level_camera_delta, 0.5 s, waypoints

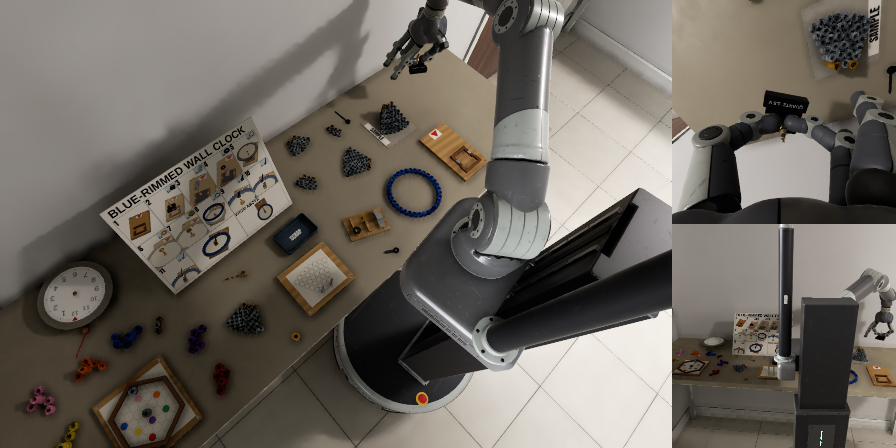R 339 892 1029, 0 100 0, -94 0 -34, 2, tips 0 -15 158, 30 95 176, 0 10 160, -30 95 176. Base. Camera 1049, 7 90 43, 100 -8 0

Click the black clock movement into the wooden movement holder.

R578499484500592500498t500508496i500500500m500486492r500500500 B500500500
